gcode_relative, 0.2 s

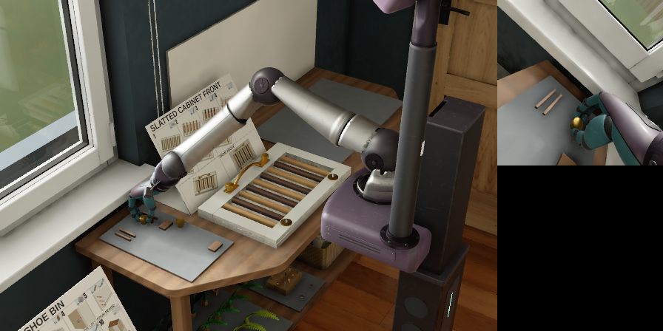R 724 167 30, 0 0 -100, 99 14 0, 18, tips 15 31 124, 24 64 125, 6 64 125, -10 40 63, -21 39 57. Base. Camera -540 1453 1382, 47 -69 -55, -83 -56 -1

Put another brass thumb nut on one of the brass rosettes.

G91 G1 X-0.7 Y-0.4 Z15.4 A0.0 B0.0 C0.0 S2.9
M100 (index) 0.0 -1.2 -0.2
M100 (ring) 0.0 0.0 -1.2
M100 (little) -0.4 0.1 -1.6
